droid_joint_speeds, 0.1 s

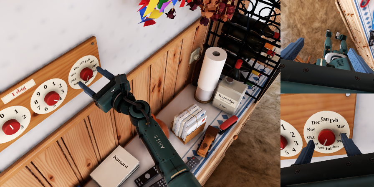R joints 145 -13 108 87 121 21 90, 511 -595 1486, 70 -71 0, -70 -70 12, 66. L joints 167 17 -147 61 -24 115 -160, 387 229 1435, 0 0 -100, 0 -100 0, 110. Torso joints 437. Camera 383 -55 2058, -3 -63 -77, -100 6 0

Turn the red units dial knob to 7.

[0.05, -0.30, 0.16, 0.18, 0.01, -0.19, 0.19, 0.40, -0.01, -0.01, 0.00, -0.01, 0.00, 0.00, 0.00, 0.00, 0.000]
